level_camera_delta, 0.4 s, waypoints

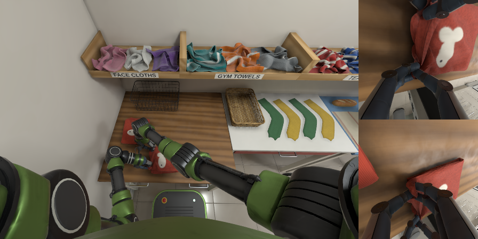R -178 868 326, 42 88 -21, 90 -44 -1, 0, tips 0 -14 143, 12 0 145, -12 -3 145. L -188 868 215, 36 93 -3, 93 -36 -1, 0, tips 0 -3 143, 12 -6 147, -12 -15 144. Base. Head 0 57. Camera 1680, 0 84 54, 100 0 0

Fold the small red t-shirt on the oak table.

R478499500500500513500t500525487i500481488m500479487 L478499500495502508500t500476483i500524486m500515494 B500500500 E500500
